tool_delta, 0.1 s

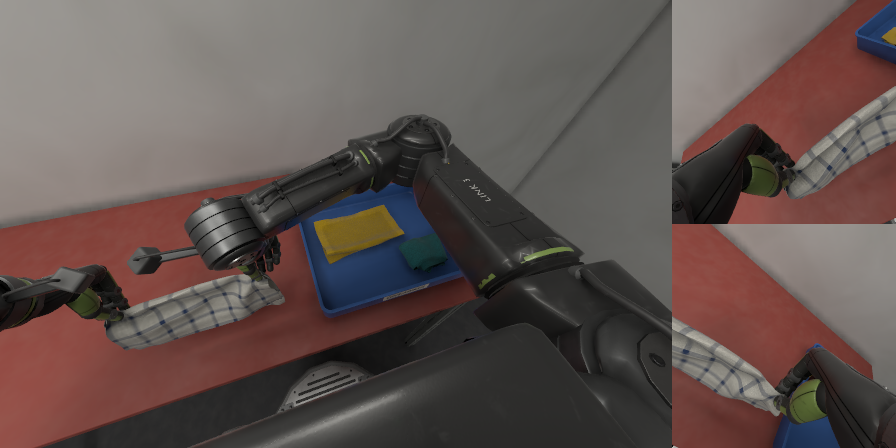R -158 418 212, 5 98 -17, -30 18 94, 0, tips 13 37 124, 19 50 125, 5 52 127, -12 47 121, -28 49 109. L -389 417 134, 5 98 -17, 31 -18 -93, 0, tips 16 -39 125, 22 -52 126, 3 -48 125, -12 -47 122, -27 -49 109. Base. Camera 607, 0 78 62, 100 0 0

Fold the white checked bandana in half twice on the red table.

Rt504521492i501487495m500491496l500500500 Lt501478491i498513495m501506497r500500500l500500500 B500500500
